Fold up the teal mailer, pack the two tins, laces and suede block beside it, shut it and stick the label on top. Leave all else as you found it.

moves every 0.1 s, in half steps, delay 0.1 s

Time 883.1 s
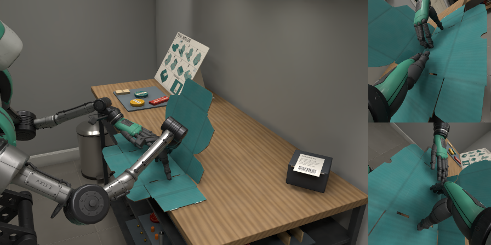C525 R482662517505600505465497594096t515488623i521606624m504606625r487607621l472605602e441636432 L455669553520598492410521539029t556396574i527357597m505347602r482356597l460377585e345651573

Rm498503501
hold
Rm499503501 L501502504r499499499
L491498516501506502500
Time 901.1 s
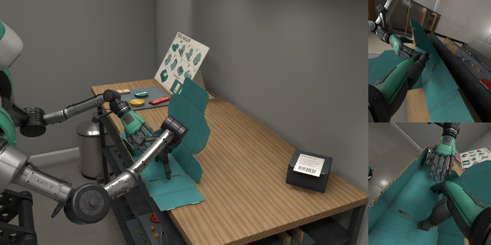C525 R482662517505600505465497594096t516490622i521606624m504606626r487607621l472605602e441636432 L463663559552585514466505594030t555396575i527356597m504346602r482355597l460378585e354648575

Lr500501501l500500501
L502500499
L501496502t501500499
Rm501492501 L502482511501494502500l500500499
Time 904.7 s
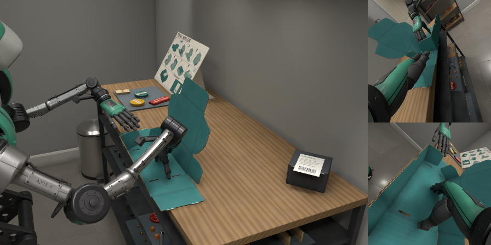C525 R482662517506600504465498594096t515491622i521606624m504607625r487607621l472605602e441636432 L436663583522597489429524566030t555396574i527356597m504346602r482356597l460376584e335646580

L602514533491502504500
L623508525496508501500
L628506518499510498500
Rt498503501 L621504508501510497500
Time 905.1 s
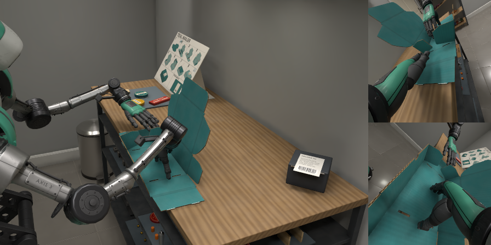C525 R482662517506600504465498594096t515490622i521606624m504606625r487607621l472605602e441636432 L456666589518597482429526566030t555396574i527356597m504346602r482356597l460376584e356641581

L600502488502508499500
L572502464502506499500
Rt498502500 L541502450
L510502454
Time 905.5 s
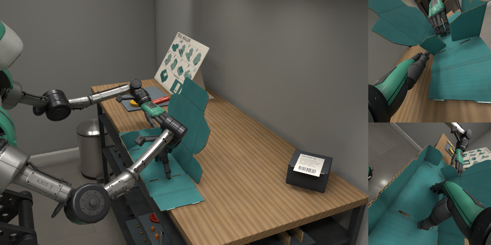C525 R482662517505600504465498594096t516491623i521606624m504606625r487607621l472605602e441636432 L474666585517597481433526570030t555396574i527356597m504346602r482356597l460376584e378631577

L491502465
L482502481
L483502497
L489502519i502500500
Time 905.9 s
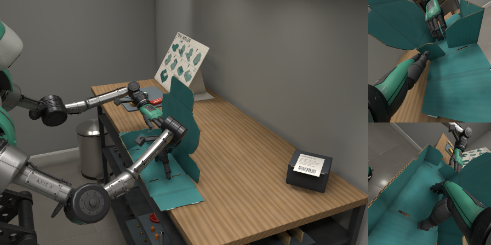C525 R482662517505600504465498594096t515490622i521606624m504606625r487607621l472605602e441636432 L472666579518597481433526569030t555396574i525356597m504346602r482356597l460376584e374636575

L483502543
Rt498502501 L467500558500498500500
L440500555501496502500
L411500533501492502500
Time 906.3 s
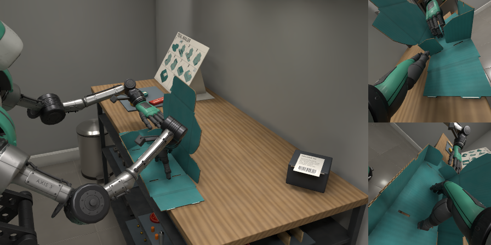C525 R482662517505600504465498594096t515490623i521606624m504606625r487607621l472605602e441636432 L466666588518597481432526569030t555396574i527356597m504346602r482356597l460376584e372635578

Rt498502500 L390498504501490502500
L380498482501488502500
L381498462500486500500
L387502446499482498500i499500500
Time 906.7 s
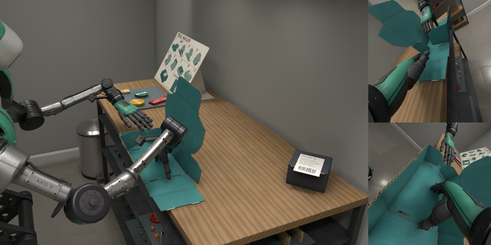C525 R482662517505600504465498594096t515490623i521606624m504606625r487607621l472605602e441636432 L440665587521597484426526562030t555396574i527356597m504346602r482356597l460376584e341645580

L395506431494480494500e362534449
L407510413491478490500e369538420
L419514401489476488500e376534395
Rm501494502 L433514393488476486500
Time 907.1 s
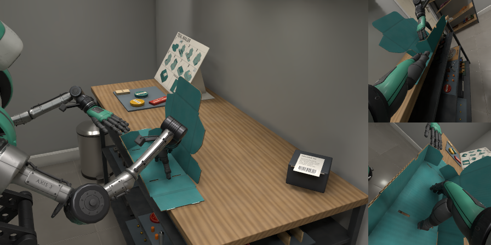C525 R482662517505600504465498594096t515490623i521606624m504606625r487607621l472605602e441636432 L422666573529594484420533551030t555396574i526356597m504346602r482356597l460376584e320651571

L453510392492480488500
L484510387494486492500
L514506396
Rt499502500 L536502418497498499500e519518471
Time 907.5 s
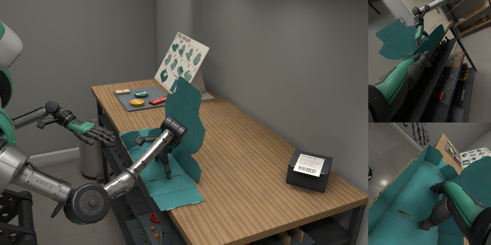C525 R482662517505600504465498594096t515491623i521606624m504607625r487607621l472605602e441636432 L415667550539591484417542538030t555396574i526356597m504346602r482356597l460376584e301654548

L545498445e538524489
L546496476
Rt499502501m501493502 L539496498
L532496508
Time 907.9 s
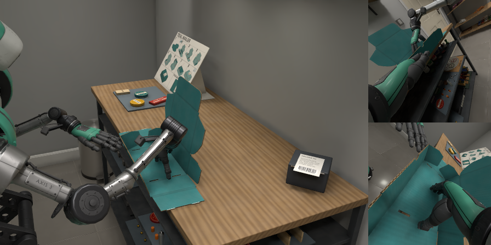C525 R482662517505600504465498594096t515491622i521606624m504607625r487607621l472605602e441636432 L424666541539591483417542537030t555396574i526356597m504346602r482356598l460376584e309658546

L517498510
Rt499502500 L494500516r500500501
L474502530500498500500
L458508552500496500500r499500500
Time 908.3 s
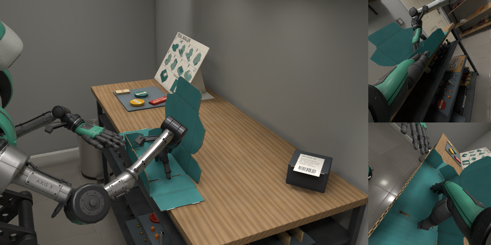C525 R482662517505600504465498594096t515491623i521606624m504606625r487607621l472605602e441636432 L425666543539591483417542537030t555396574i526356597m504346602r483355598l460376584e310659548

L450514577500492500500r500500499e455478494
Rm501493501 L449518600500488500500e462480494
L453524609500486500500e473484496
L459532607498486501500e483490500
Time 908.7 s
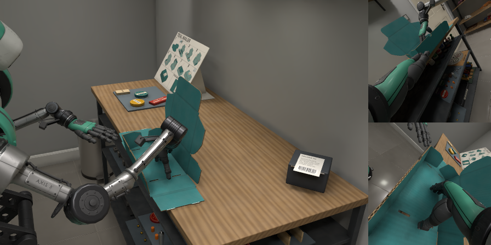C525 R482662517505600504465498594096t515491622i521606624m504606625r487607621l472605602e441636432 L414669560540590486415543532030t555396574i526356597m504346602r483356597l460376584e301654547

L468550589499484503500
L480576559501484502500
L491578530501488502500
L498546508
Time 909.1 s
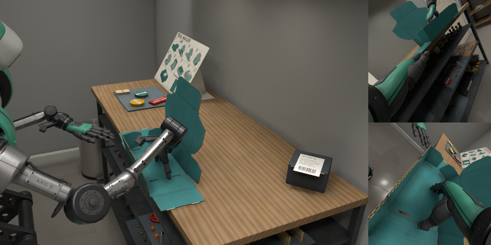C525 R482662517506600504465498594096t515490622i521606624m504606625r487607621l472605602e441636432 L408681576541590489412543522030t555396574i526356597m504346602r483355597l460376584e299653545

L501514502
Rm501493502 L502502499501498502500
hold
L503500501500500500500
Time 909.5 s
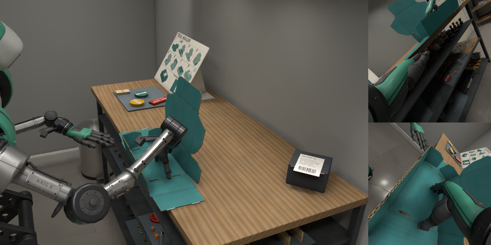C525 R482662517506600504465498594096t515490622i521606624m504606625r487607621l472605602e441636432 L408684576541591490412542521030t555396574i526356597m504346602r483355597l460376584e299654543

hold
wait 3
Rm501493503
hold
hold
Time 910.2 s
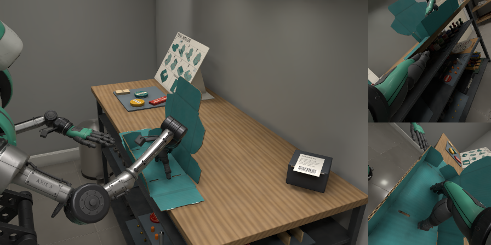C525 R482662517505600504465498594096t515491622i521606624m504607625r487607621l472605602e441636432 L408684576541591490412542521030t555396574i526356597m504346602r483355597l460376584e299654543

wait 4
Rm501493501
hold
hold
Rt500502500
L512500504
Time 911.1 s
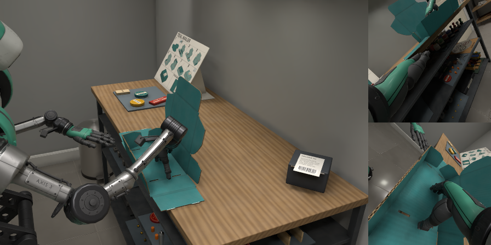C525 R482662517505600504465498594096t515490622i521606624m504606625r487607621l472605602e441636432 L408684576541591490412542521030t555396574i526356597m504346602r483355597l460376584e299654543

L537500516
L552496523
L536484517
L514472510500502500500
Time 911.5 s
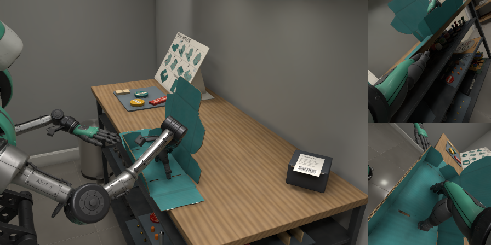C525 R482662517505600504465498594096t516490622i521606624m504607625r487607621l472605602e441636432 L415683580541591490412542521030t555396574i526356597m504346602r484357599l460376584e305656549

L509462513500512500500r498500500
L519454521500524500500r497499500
L536448531500536500500m500499499r496498498
L551444536500546500500r499498498
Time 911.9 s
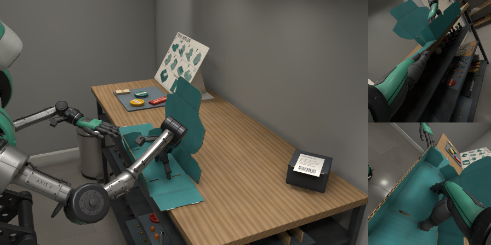C525 R482662517506600504465498594096t515491622i521606624m504607625r487607621l472605602e441636432 L417676582540591486415542531029t555396574i526356597m504347603r483356599l460376584e307655555

L561440536499552498500m500499498
L568438529497554499500m501498497
L576442519498556501500m501499498
L579446510498554501500
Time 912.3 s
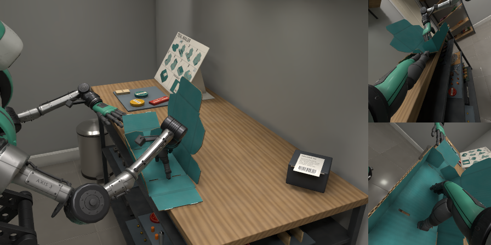C525 R482662517506600504466498594096t517491622i521606624m502606625r487607621l472605602e441636432 L429664588531591472433542561029t555396574i529357598m504348603r482355597l460376584e327648576

Rm503493502 L579454495497552499500
Rt498501500m503494502 L574460481499544498500
L563466468500532500500m499498498
L548474460500520500500
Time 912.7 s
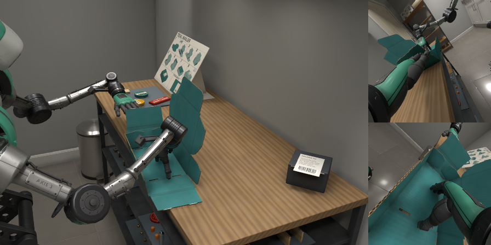C525 R482662517506600504466498594096t516491622i521606624m504605625r487607621l472605602e441636432 L444655586520590462458543580029t555396574i526356597m505347602r482355597l460376584e355638584

Rm503495502 L533486459m499498498
L521492467m499499498
Rt498501500 L509498482
Rm502496502 L504500495500500500500
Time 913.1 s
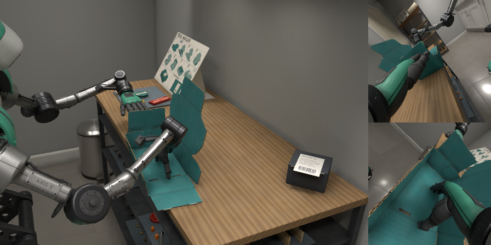C525 R482662517506600504466498594096t516491622i521606624m504605625r487607621l472605602e441636432 L449651578517591461463542583030t555396574i526356597m505346601r482355597l460376584e364636582

Rt497501500 L503502501m499500500
Lm500499499
hold
Rm501497502 Lm500499500
Lt503502501i500502502m500501501l500499499
Lt519518511i499510510m500507507r501502502
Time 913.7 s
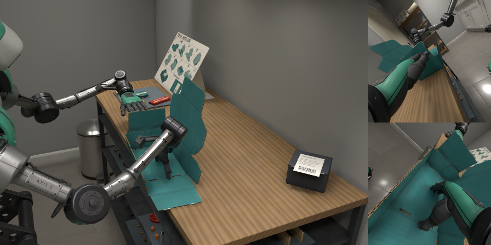C525 R482662517505600505466497594096t516492622i521606624m505605626r487607621l472605602e441636432 L449652578517591461464542583030t555396574i526356597m504345600r482355597l460376584e364636582

Rm501497501 Lt522547530i497520518m500522517r502511510l502503504
Lt501575544i496527521m500537521r503517514l506508509
Rm501498501 Lt457591541i496526517m500537517r504532520l509515515
Lt442574522m500521507r503526514l510516514
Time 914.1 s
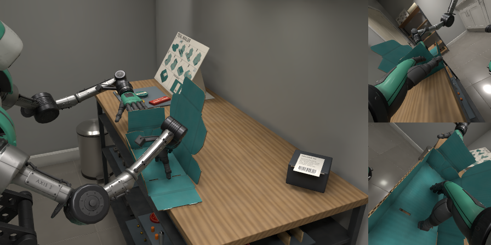C525 R482662517505600505466497594096t515492622i521606624m504605626r487607621l472605602e441636432 L449651578517590461463543583051t577437602i524375614m504367617r484365607l462379588e364636582

Lt458542506i499511505m500512503r502519509l506511509
Lt482520497m500506501r501509503l503506504
Lt490507498i500502501m500506501r501504501
Rm501499501 Lr500501500
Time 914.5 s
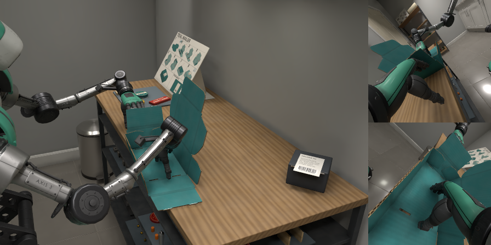C525 R482662517505600505466498594096t515492622i521606624m504605626r487607621l472605602e441636432 L449652578517591461463543583096t522509624i521394624m504392625r487392621l471395602e364636582

Rt499501501 Lm500502500l501498499
hold
Lm500500499
Rt499500500 Lm500499499
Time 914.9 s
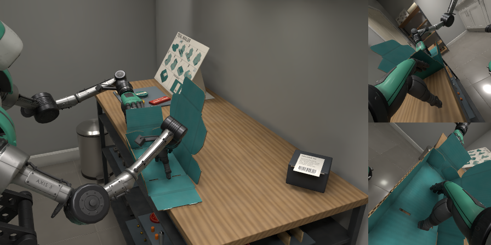C525 R482662517506600504466498594096t515492623i521606624m504605626r487607621l472605602e441636432 L449652578517591461463542583096t515512623i521394624m504397626r487394621l472396602e364636582

Rm501500501 Lm500498499
Rt499501500 Lm500497500
Lm500497500
Lm500497500
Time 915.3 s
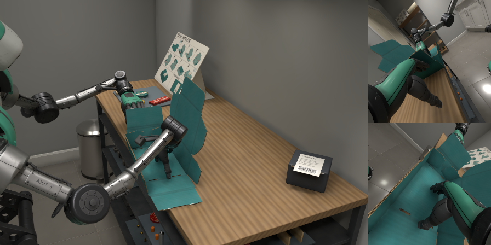C525 R482662517506600504466498594096t515492623i521606624m504605625r487607621l472605602e441636432 L449652578517591461463542583096t515512623i521394624m504395625r487394621l472396602e364636582

Rm501500500
Rm501501500
Lm500498500
hold
Rm501501501
hold
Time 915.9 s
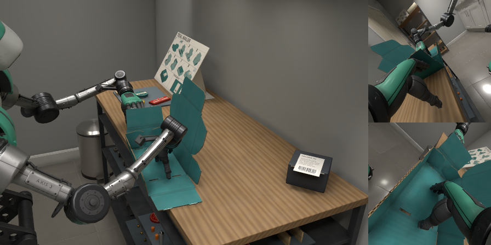C525 R482662517506600504466499594096t515492623i521606624m504606625r487607621l472605602e441636432 L449652578517591461463542583096t515512623i521394624m504393625r487394621l472396602e364636582

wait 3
Lm499499499
hold
Lm499500499
Rm501501502
Rt500501500
Lm501499500
Rm500502501
Lm501499501
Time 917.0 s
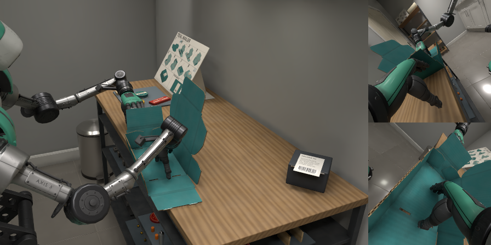C525 R482662517506600504465498594096t516493623i521606624m504606626r487607621l472605602e441636432 L450652578517591461463542583096t515512623i521394624m504393625r487394621l472396602e364636582

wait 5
Rm501502500
hold
hold
Lm500500499
Rm500502500
hold
L506498501499500498500t500498501i500502501m500502500r500503500l500501501
L527478497486506493500t500493501i500507501m500508500r500508500l500506503
L550458488471510488500t500488501i500511501m500513500r500512500l500508504
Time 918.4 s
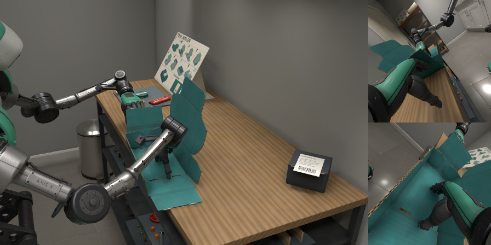C525 R482662517506600504465498594096t516493623i521606624m504606625r487607621l472605602e441636432 L450651578518590461464543583096t515512623i521394624m504395625r487394621l472396602e364636582

L550458471465508487500t500487501i500512500m500512500r500512500
L536472457471504488500t500487502i500505501m500501500r500504500l500504502
L524486450477502491500t501469501i499514502m500504501r500502500l500503502
Rm500502501 L522492447484500494500t504446486i499530497m500516498r500501500l500503502
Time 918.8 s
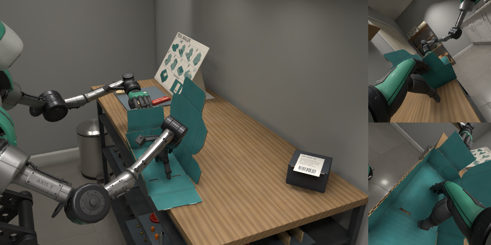C525 R482662517506600504465499594096t516493623i521606624m504606625r487607621l472605602e441636432 L458643572522579442472562573075t515498626i521408626m504408625r487407621l472404606e374633578

L524502446t505446478i499533494m500520497r500502500
L523510448497500499500t499515499i501499498m500507500r500512500l500506502
L521518457t497542508i501480502m500493502r500507500
Rt501500501 L517522464502500503500t497548510i501474503m500485502r500500501l500499500
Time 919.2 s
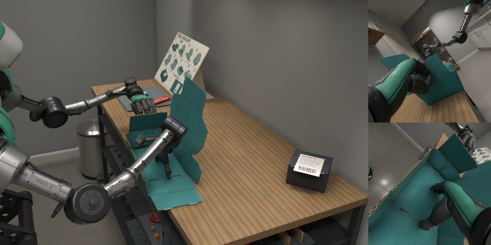C525 R482662517506600504465498594096t515493623i521606624m504606625r487607621l472605602e441636432 L463642560524573436475568569019t517460620i521430624m504423624r488414621l472409609e376638572

L512520478i500482501m500486501r500494500
L507518493503500501500i500485500m500492500r500494500
Rt501500500m501503501 L506520501503500501500i500492499m500497500
L505520504504500502500i500499500
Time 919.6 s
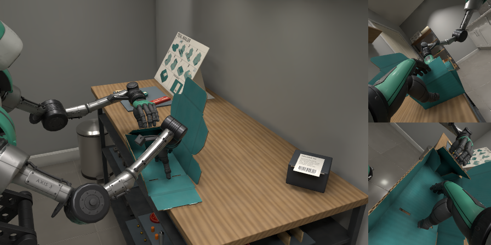C525 R482662517506600504465498594096t516493623i521606624m504606625r487607621l472605602e441636432 L464645556524574437474567569072t515496625i521409626m504410625r487410622l472407608e376639571

Rm501503501 L504516502i500503500m499500500r500499500
Lm499502500
hold
Li500502500m499503500
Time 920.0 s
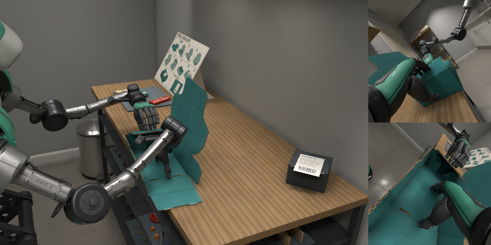C525 R482662517506600504465498594096t516493623i521606624m504606626r487607621l472605602e441636432 L464647556524575438474566570075t515497625i521408626m504407625r487409622l472407608e376639571

Lm499503500
Rm500503500 Li500502500m499504501
hold
hold
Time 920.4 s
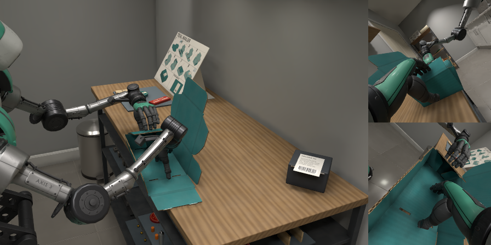C525 R482662517506600504465498594096t516493623i521606624m504606626r487607621l472605602e441636432 L464647556524575438474566570073t515497625i521409625m504408625r487409622l472407608e376639571

Lm500504500
hold
Rm501504500 Li500499500m500505500
Li500499500
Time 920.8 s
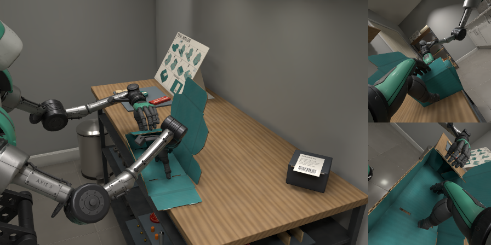C525 R482662517506600504465498594096t516493623i521606624m504606625r487607621l472605602e441636432 L464647556524575438474566570073t515497625i521410625m504408626r487409622l472407608e376639571

hold
hold
Lm500505499
Li500501500
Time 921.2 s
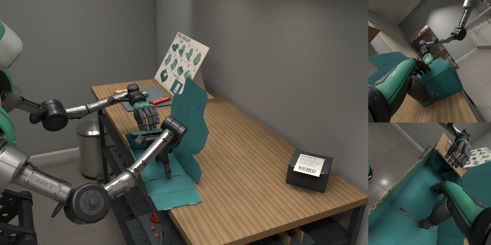C525 R482662517506600504465498594096t516493623i521606624m504606625r487607621l472605602e441636432 L464647556524575438474566570073t515497625i521409625m504408626r487409622l472407608e376639571

hold
L504506502504500502500t500497500i500504500m500506500r500504500l501503501
L509510496508500504500t500492500i500509500m500510501r500509500l501508501
L514514493514498507500t500489500i500512500m500512501r500512500l500511501
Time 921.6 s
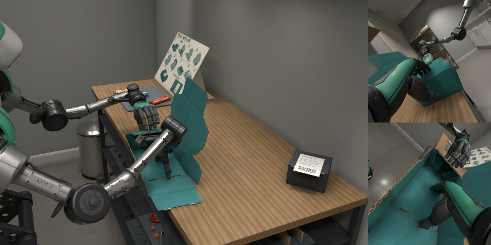C525 R482662517506600504465498594096t516493623i521606624m504606625r487607621l472605602e441636432 L465647556524575438474566571072t515496625i521410625m504409625r487409622l472408608e376639571

L517520489521498510500t500490500i500511500m500512500r500510500l500505500
L516524492528498510500t500501500i500501500m500501500r500502500l500502500
L513532491537492504500t500498500i499502500m499500500r500499500
L512540492544488497500
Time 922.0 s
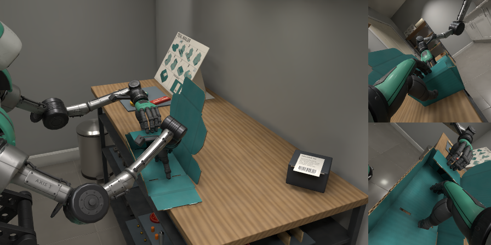C525 R482662517506600504465498594096t515493623i521606624m504607625r487607621l472605602e441636432 L466648555521583448472556578055t515486625i522417625m505415625r487421622l473417609e377637572

Rt502499499 L508546494546486493500r500501500
L509554496543488495500
Rt504500500m501501500 L509554499530492502500m500506501r500501500
Rt504500500
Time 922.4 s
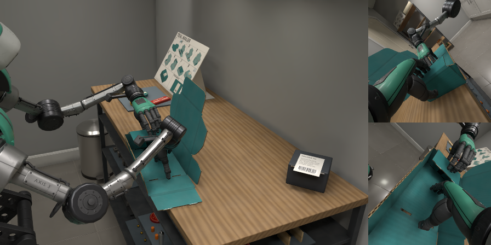C525 R481662517506600504465498594096t514492622i521606624m503609625r487607621l472605602e441636432 L468648554533590471469539587063t515485625i520407624m503408624r488419622l473417609e372640573

Rm501498500 L508554504r500501500
hold
Rm501497501 Lr500501500
Rm502496501
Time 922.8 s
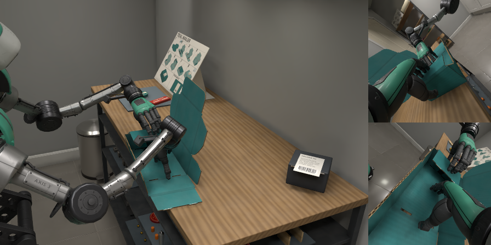C525 R481662517506600503465499594096t514492622i521606624m504610624r487607621l472605602e441636432 L468648554535590473469538587064t515485625i520405624m503406624r487418621l473417609e371641573

Rt504500501m502495502
hold
Rm501494502
Rm501494502 Lr500501500
Rm501493502
hold
Rt503501500m502492502
hold
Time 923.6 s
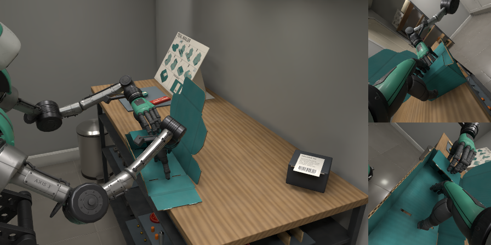C525 R481662517506600504465498594096t516491622i521606624m504609625r487607621l472605602e441636432 L468648554535590473469538587065t515485625i520405624m503406624r487417621l473417609e371641573

Rm502491502
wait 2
Rm501490502 L506542506502502513500
L505534504490504514500
Rm501489503 L503524505482506512500
Rm501488503 L501512504478508510500
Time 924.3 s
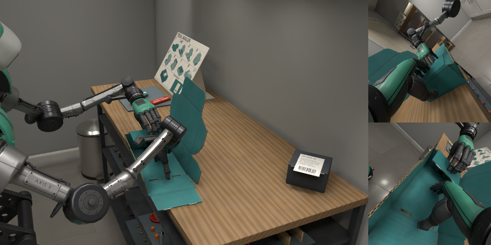C525 R482662517506600504465498594096t517490622i521606624m504609625r487607621l472605602e441636432 L468649554533588467470543585063t515485625i520407624m503407625r487417621l473417609e372641573

L498502504477508508500
L498492504476508507500
Rm499487502 L496488505472508505500r500501500
Rt500502500 L498486504472508505500t500496500i501507500m500504500l500503500
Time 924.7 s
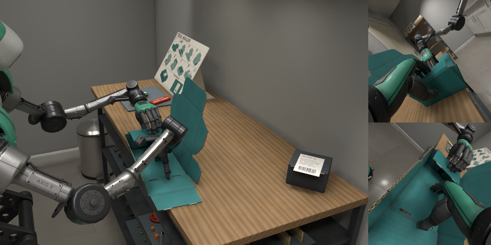C525 R482662517505600504465498594096t518490622i521606624m506608625r487607621l472605602e441636432 L467648553527581449472558577056t515485625i520415625m504414625r487418621l473417609e375640571

L500492500482506502500t500495499l500504500
Rt499502500m499487502 Lt501493499m500504500r500501500
Rm498487502 L502500499i500503500m500503500l500503500
L503502501t501494500i500503500m500503500l500503500
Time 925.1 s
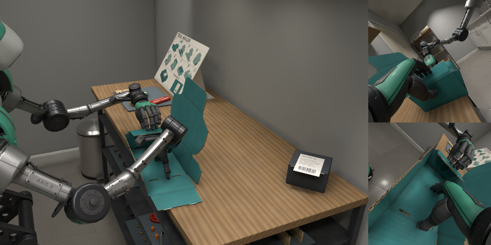C525 R482662517505600504465498593096t518490622i521606624m505607625r487607621l472605602e441636432 L467645554524574437474567570049t515484624i521421625m504418625r487419621l473421609e377639570

Lt501494500i500504500m500503500l500503500
Lt500495500i500504500l500503500
Rt499502500 Lm500503500l500503500
Rm499487502 Lt500497500
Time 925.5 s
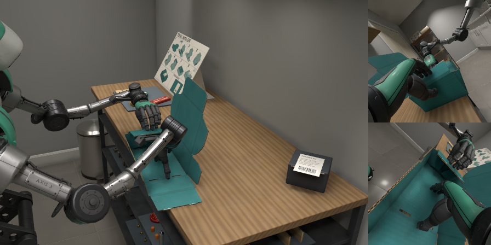C525 R482662517505600504464498593096t517490622i521606624m504607625r487607621l472605602e441636432 L466645554524574437475567570044t515482624i521424626m504421625r487420621l473424609e378638570

Lt500498500
Rt498502501m499486502 Lt500499500i500501500
hold
hold
hold
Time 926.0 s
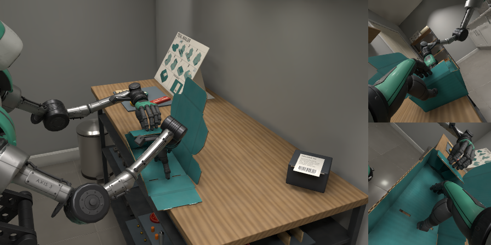C525 R481662518505600504465498593096t517489622i521606624m504607625r487607621l472605602e441636432 L466645554524574437475567570043t515482625i521425626m504423626r487420621l473426609e378638570

hold
Rt498503500 Lt500499500m500500499
hold
Rm499486503
Rt497502500m499487503 L503504498501500502500t500496499
L504506492514498507500t500492498i500503499m500502500r500501500
